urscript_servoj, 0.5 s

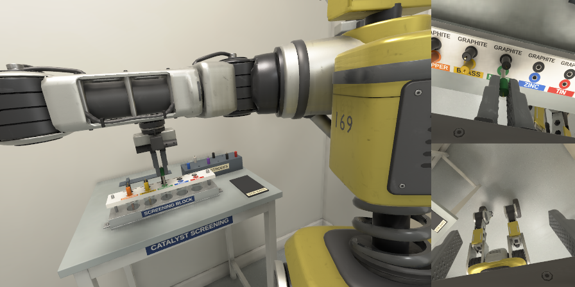R joints 137 33 -105 97 -51 97 -119, 384 -126 369, 0 0 -100, 0 -100 0, 110. L joints 88 127 -90 132 -90 88 37, 175 468 129, 0 0 -100, 53 -85 0, 11. Torso joints 440. Base. Camera -318 195 346, 94 19 -27, 17 -98 -11
servoj([2.3833, 0.5727, -1.8368, 1.6883, -0.8833, 1.6965, -2.0738]) # right
rq_move(0) # right
servoj([1.5373, 2.2196, -1.5763, 2.3013, -1.5758, 1.5327, 0.6434]) # left
rq_move(230) # left
set_torso([0.440])
set_base([0.000, 0.000, 0.0000])

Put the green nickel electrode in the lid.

servoj([2.3833, 0.5719, -1.8368, 1.6874, -0.8831, 1.6969, -2.0739]) # right
servoj([1.5304, 2.2067, -1.7165, 2.2900, -1.6692, 1.4200, 0.6507]) # left
rq_move(237) # left
set_base([0.000, 0.000, -0.0002])
